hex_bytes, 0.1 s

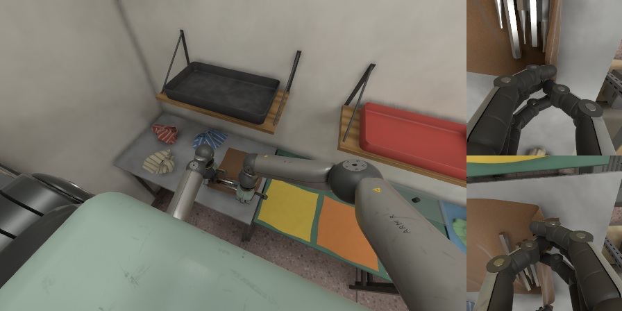R 56 791 317, 0 100 8, -39 8 -92, 0, tips 0 -4 143, 23 -8 141, 0 11 150, -23 -4 143. L -117 788 405, 0 100 -1, -39 -1 -92, 0, tips 0 7 145, 23 5 143, 0 -9 148, -23 6 143. Base. Head 23 54. Camera 846, 0 82 58, 100 0 0

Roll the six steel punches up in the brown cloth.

7FC7CE80C8137F27F1FFF8008008008008008008008008008008008007F67CC8057E3812801FFF800800800800800800800800800800800800800800800800800
